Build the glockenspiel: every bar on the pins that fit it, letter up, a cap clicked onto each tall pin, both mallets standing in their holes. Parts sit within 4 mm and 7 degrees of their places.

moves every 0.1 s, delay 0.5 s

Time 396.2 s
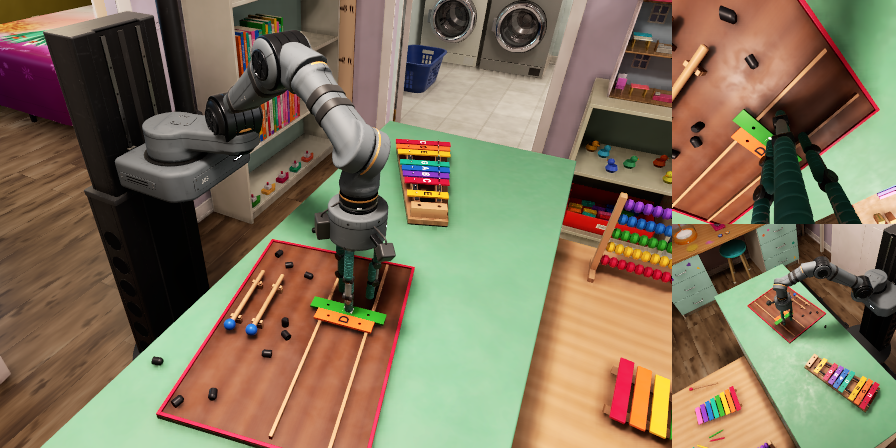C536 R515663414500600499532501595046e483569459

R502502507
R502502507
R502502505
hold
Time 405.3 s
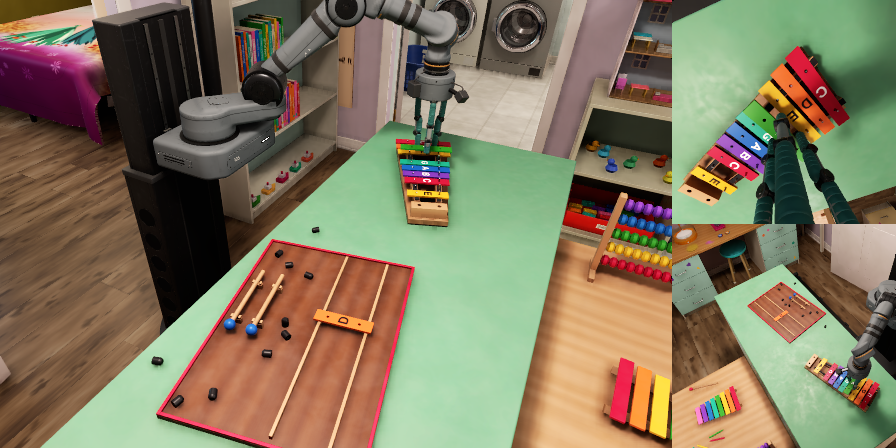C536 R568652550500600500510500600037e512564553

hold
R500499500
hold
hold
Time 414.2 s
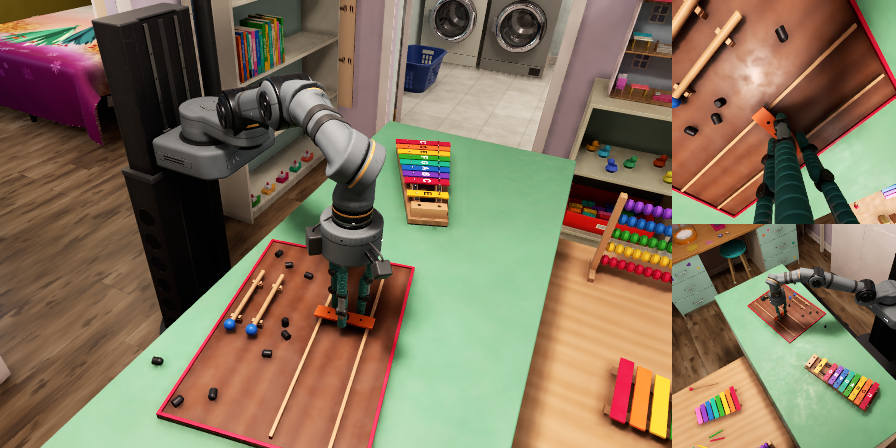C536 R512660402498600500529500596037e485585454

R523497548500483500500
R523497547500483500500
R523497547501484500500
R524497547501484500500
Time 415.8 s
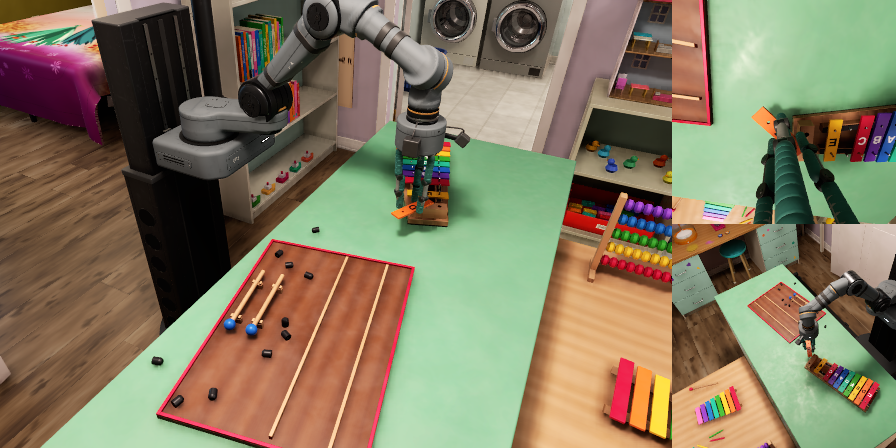C536 R550652479499600500439500579037e503560508

R507503515501472499500
R503501504500455500500
R500500499500447500500
R500500499500446500500
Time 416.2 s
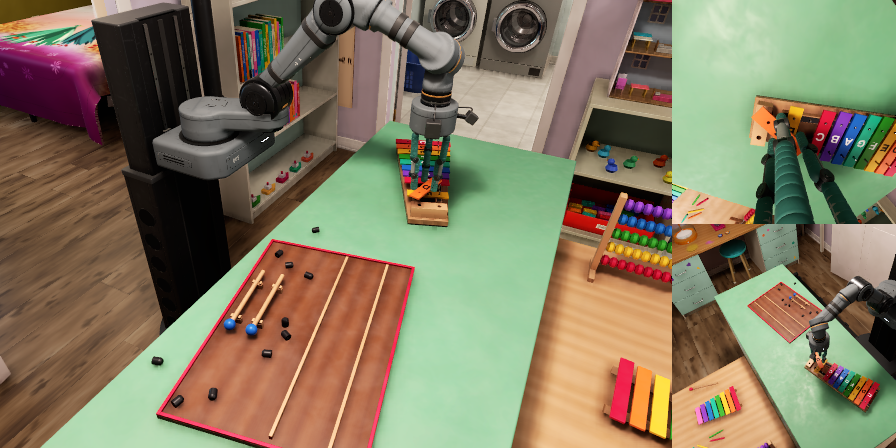C536 R560651499500600500421500562037e508560519

R500500500500446500500
R500500500500445500500
R500500500500445500500
R499500500500445500500
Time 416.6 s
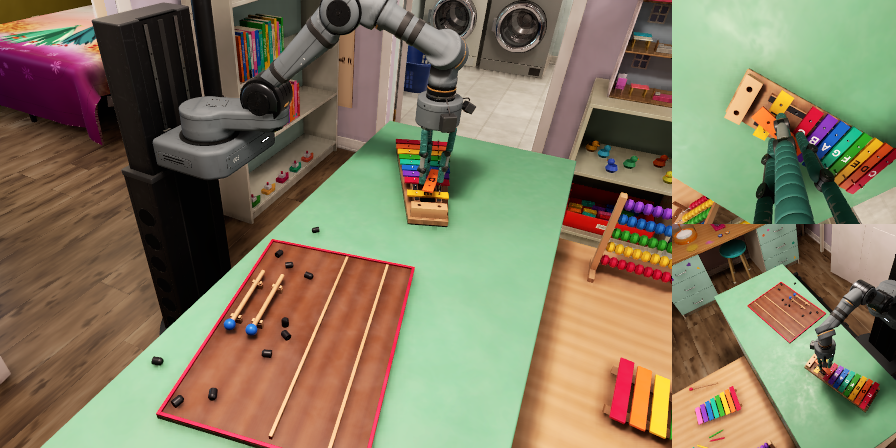C536 R564652507500600500403500524037e510561522

R499500500500445500500
R500500500500449500500
R500500500500468500500
hold
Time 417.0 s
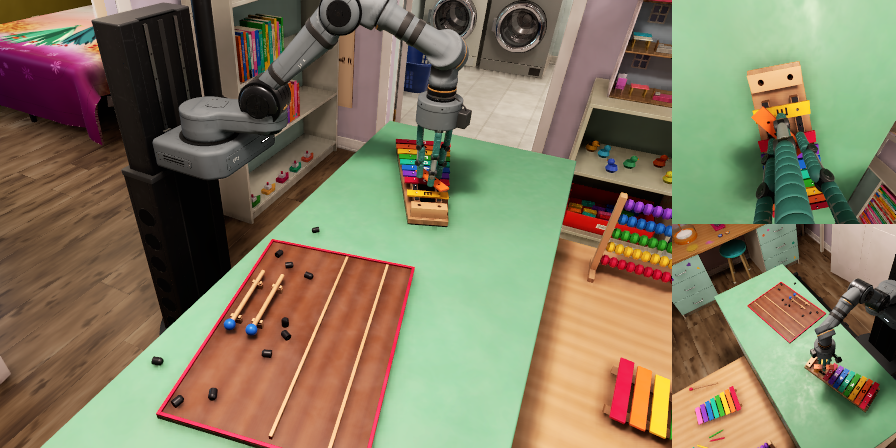C536 R564652507500600500416500446037e509560520

hold
R500499500499500500500
hold
R500500500
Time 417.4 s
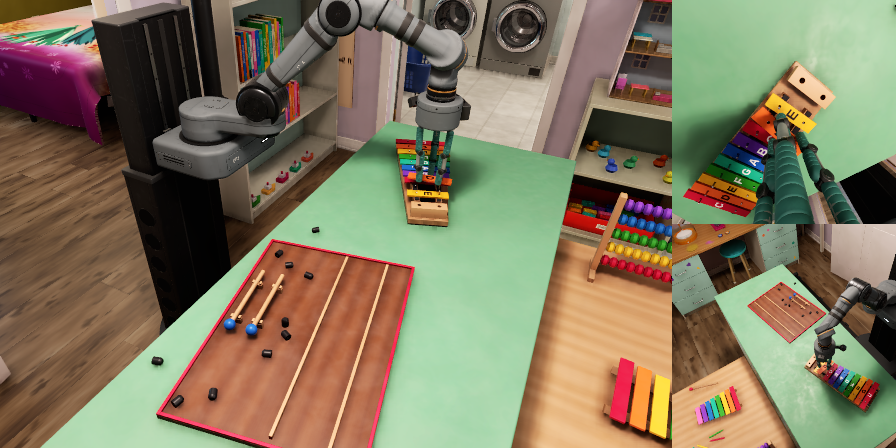C536 R564652507500600501480501402037e509560517

hold
hold
hold
R500501500
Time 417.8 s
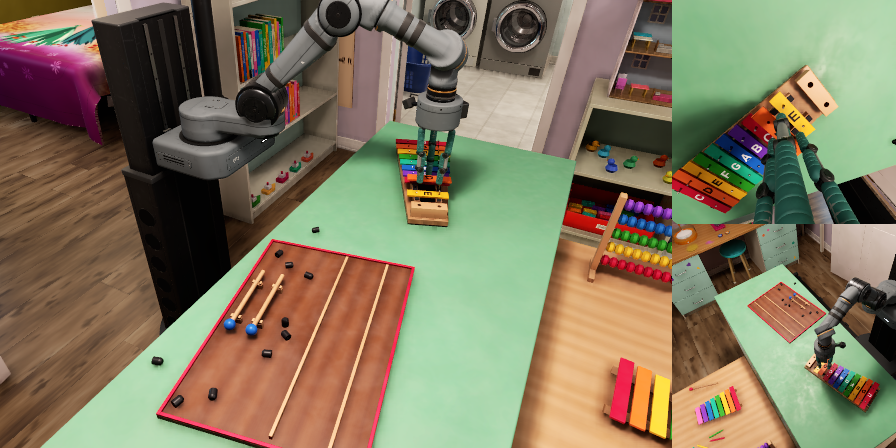C536 R563652506500600500490500401037e509560517

R500503501500499500500
R499505501
R499506501
R499505501
R500505501
R500506500
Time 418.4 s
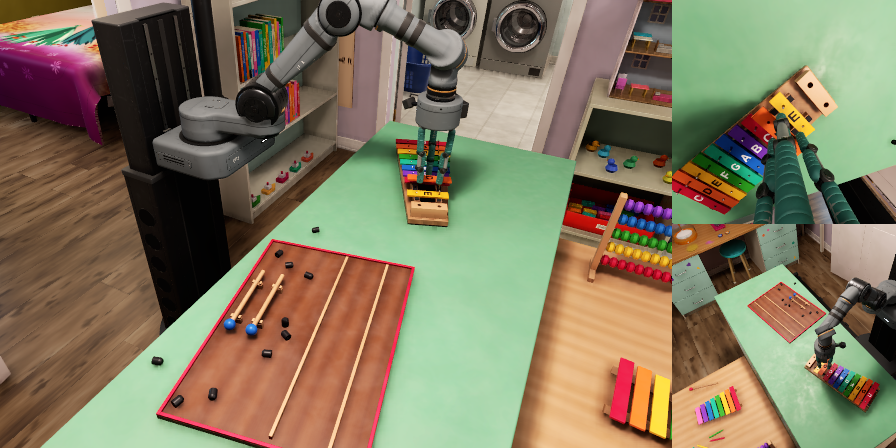C536 R563652506500600500490500401037e509560517

R500506500
R500505500
R500505500
R500505500
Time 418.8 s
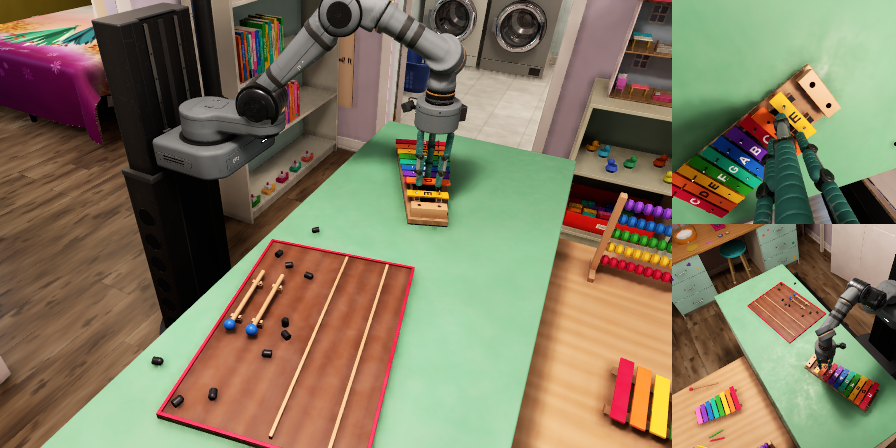C536 R563654507500600500491500400037e509561518

R500503500
hold
hold
R500501500500500499510
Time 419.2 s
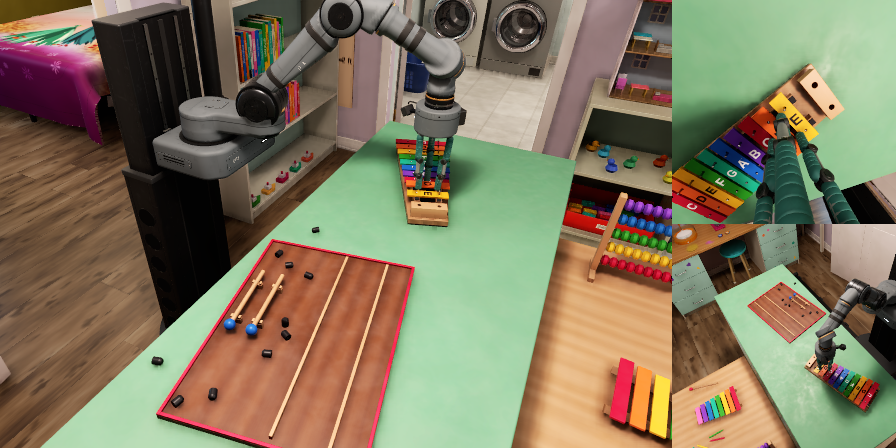C536 R563657507500600500490500400037e510561518

R500501500500500499507
hold
hold
R500499499
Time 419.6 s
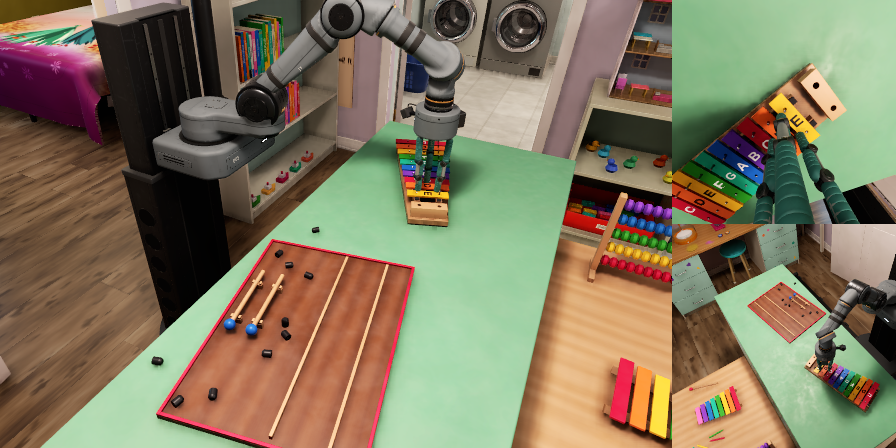C536 R563658507500600500491500400037e510562518

R500491498500501500500
R497482494500503500500
R486483480500509500500
R475489466501514500500
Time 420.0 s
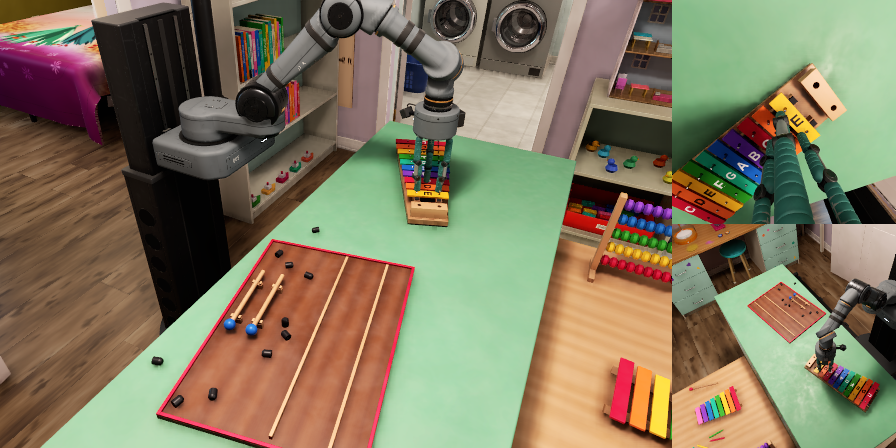C536 R563658507501600500491500400044e510561518

R469496457501518500500
R468500456500519500500
R468502456500519501500
R468502456500519501500
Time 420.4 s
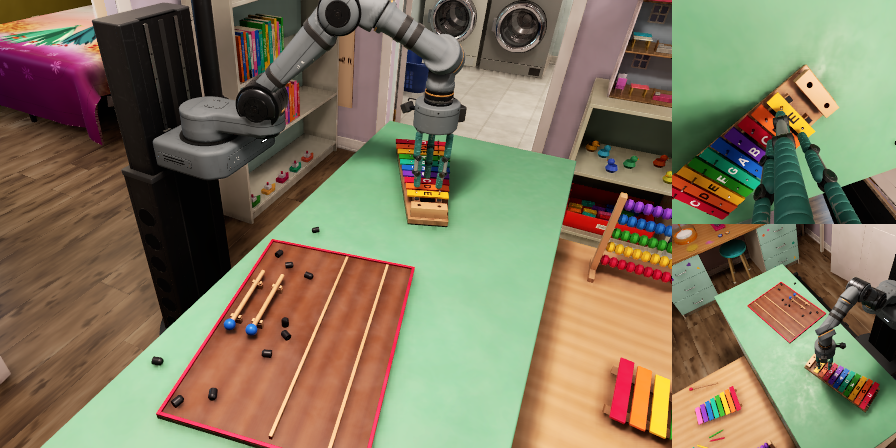C536 R562653505501600500487500401045e508560517

R468502455500520500500
R468502455500520500500
R467502455500519500500e487500480
R468502455500519501500e487501480
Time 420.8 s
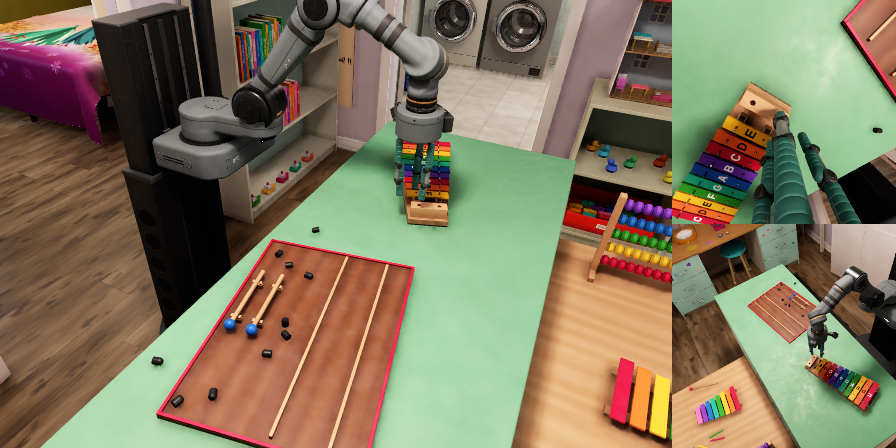C536 R549652487501600500462500408045e499555509

R468502456500519501500
R468502455499520500500
R467502455499520500500
R468502456500519500500
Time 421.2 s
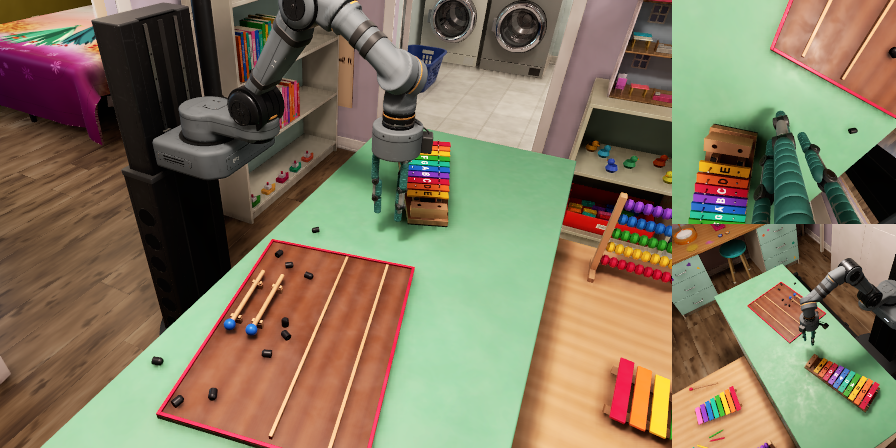C536 R535652468501600500436501423045e492553499

R468502455500519500500
R467503455500519501500
R467502456499519501500
R468502456499520500500
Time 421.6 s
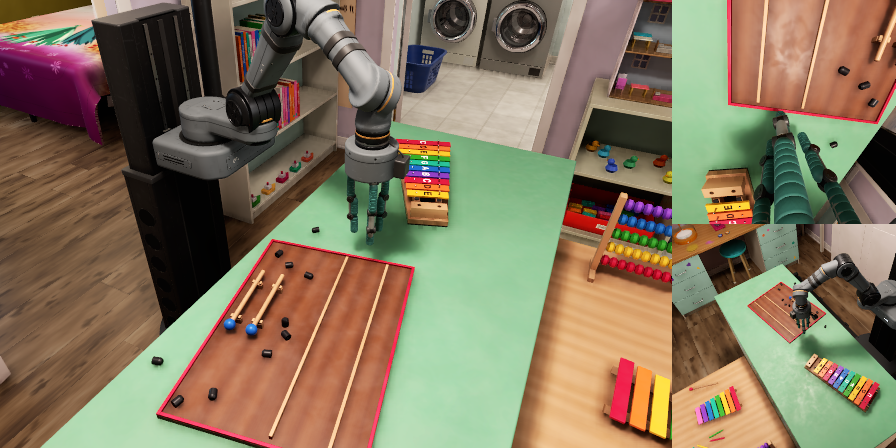C536 R521653449501600500416501445045e485554489

R468502456499520500500
R468503456500519500500
R469503458500518500500
R472504462499516500500
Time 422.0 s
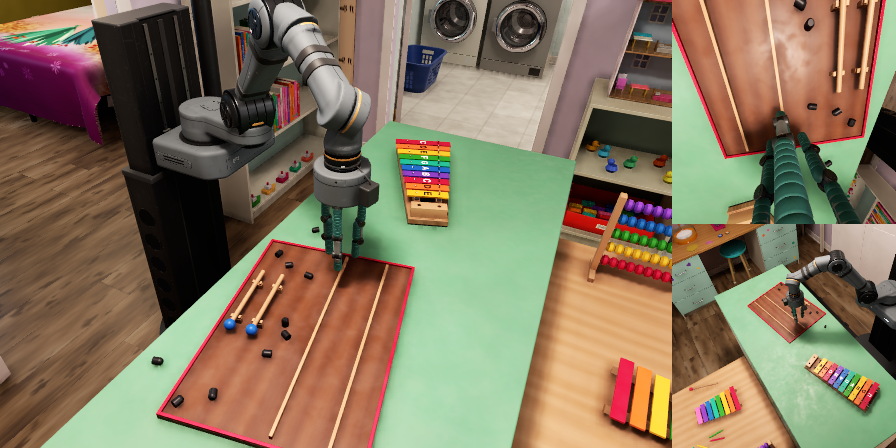C536 R507654430500600501404500471045e479557477

R481506474499512500500
R490508485499508500500
R497506494
hold
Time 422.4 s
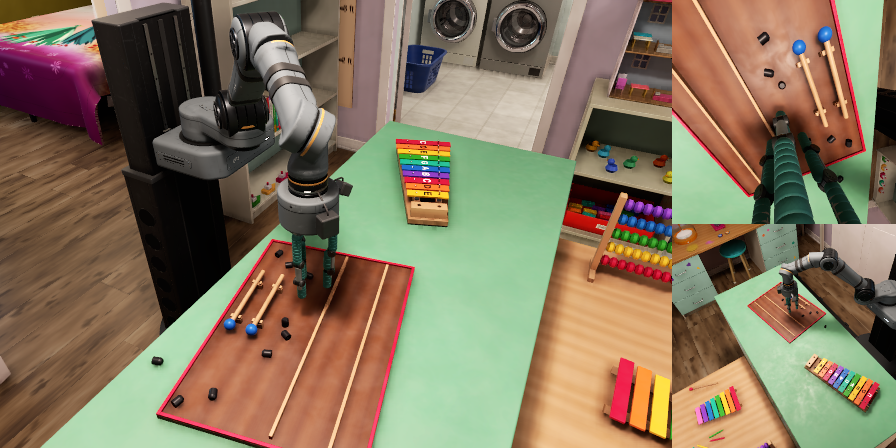C536 R493655411500600501400500500045e472563464

hold
hold
hold
hold
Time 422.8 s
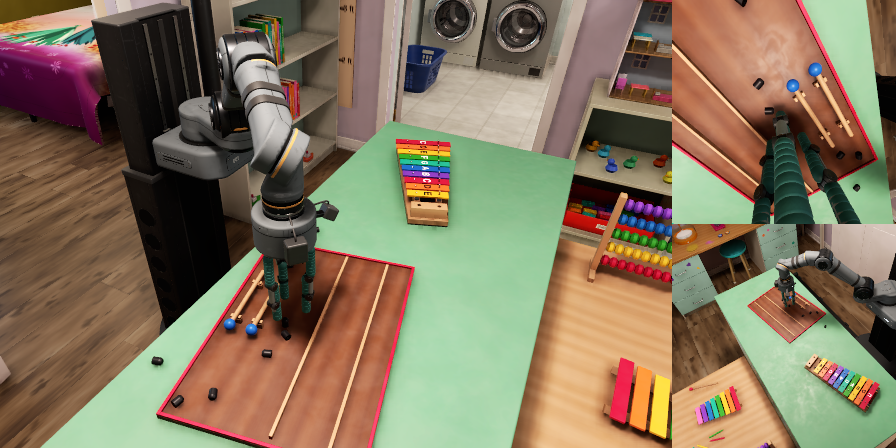C536 R486658401500600500401500516045e468569455

hold
R497503498500500500476
R494505496
R494504497
hold
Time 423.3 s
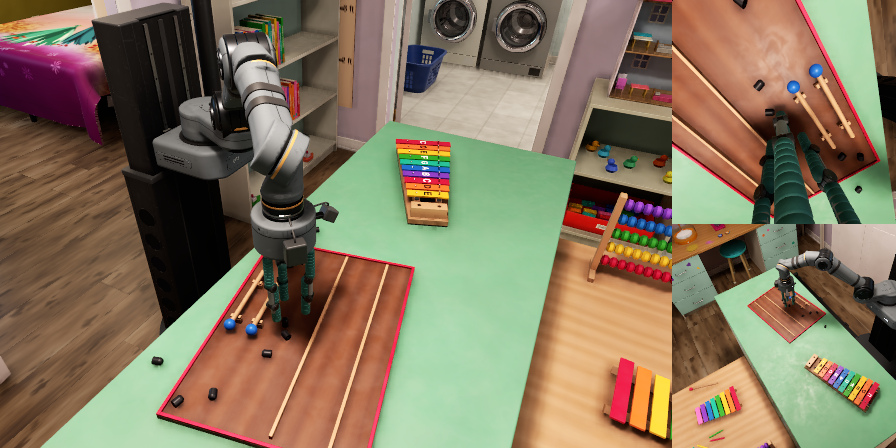C536 R486658401500600500401500516045e468569455

R500501500
R501504500
R501509500
R500513500
R500512500
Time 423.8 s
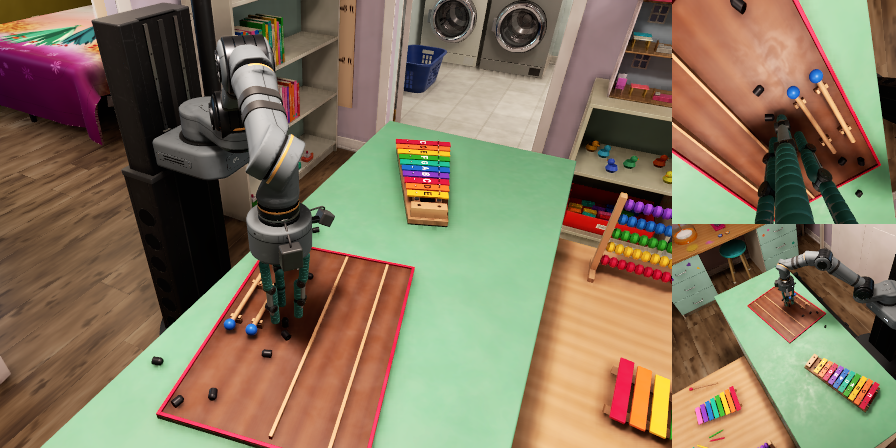C536 R484660400500600500401500516028e467570454

R499508500
R500504500
hold
hold
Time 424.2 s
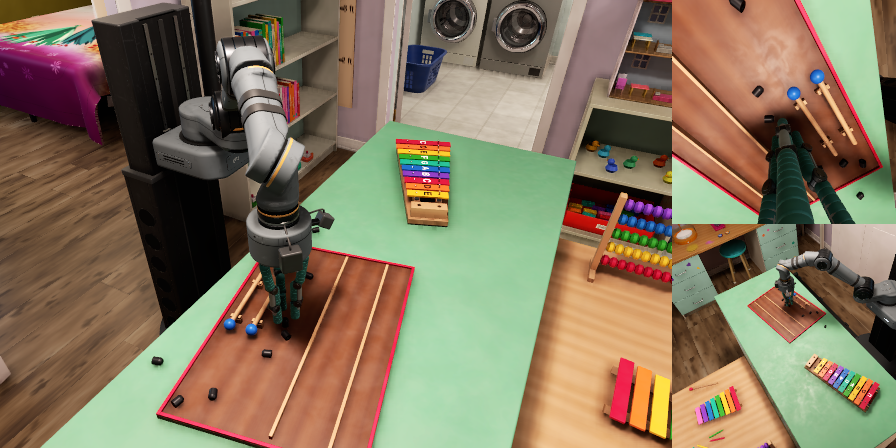C536 R484661400500600500401500516021e467570454

hold
R499499500500500500486
hold
R499500500
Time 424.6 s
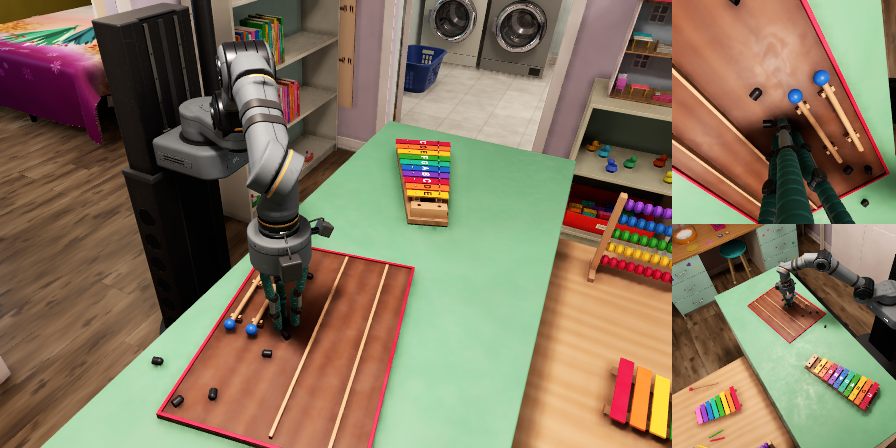C536 R484665400500600500401500516021e467572453

R500499500
R501492501
R505483505500498500500
R513481518500495500500
R523484531501492500500
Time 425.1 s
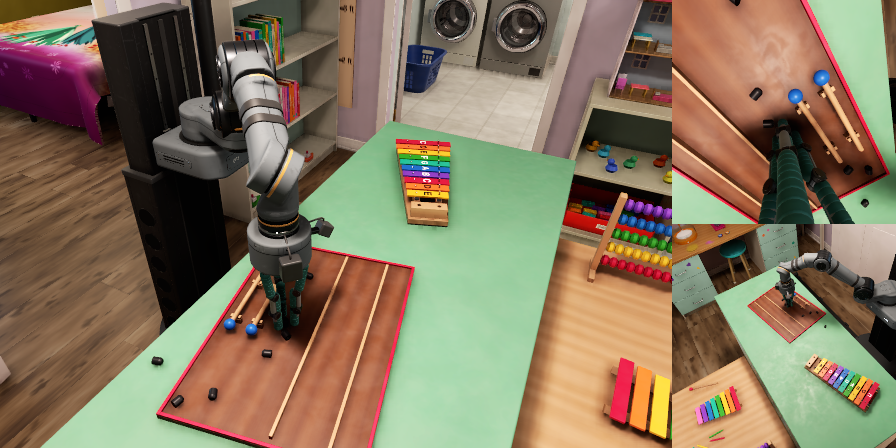C536 R484665400500600500401500516015e467571453

R529489540501490500500
R532493543501489500500
R532496544500489500500
R532497545500489501500
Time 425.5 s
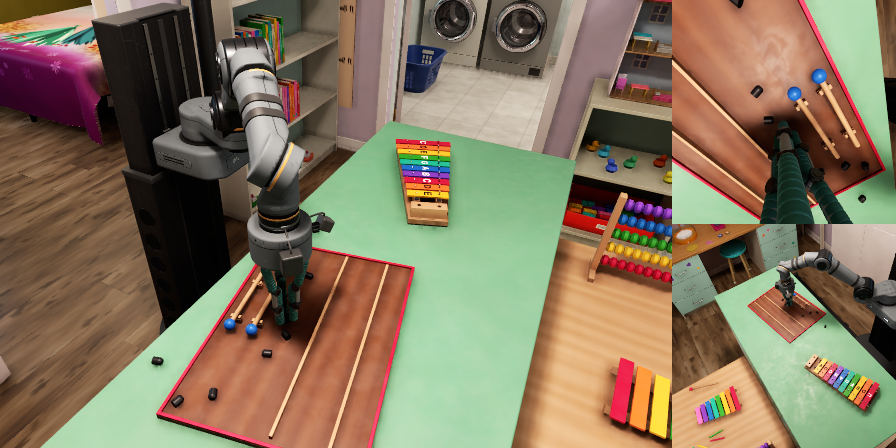C536 R485661401500600500401500515012e467570454

R532497545501489501500
R532497544501489500500
R532497544501489500500
R532496545501489500500
